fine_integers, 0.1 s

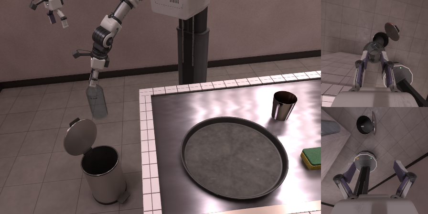R 680 -249 1178, 0 0 -100, 0 -100 0, 96. L 763 53 1012, 31 -26 -91, -60 -80 3, 33. Camera 1275 937 1643, -56 -52 -64, -64 76 -6
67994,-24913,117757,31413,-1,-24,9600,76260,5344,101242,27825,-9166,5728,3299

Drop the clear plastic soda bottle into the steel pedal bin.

67991,-24896,117758,31416,-1,-17,9600,76407,1228,97087,27087,-9668,6178,2954
